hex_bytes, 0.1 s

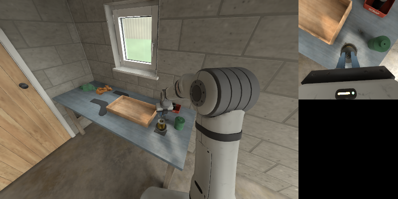R 98 529 554, -4 96 28, 99 0 12, 17. Base. Camera 727, 0 58 82, 100 0 0

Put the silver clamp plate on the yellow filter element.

7EC80281A800800800FF8800800800
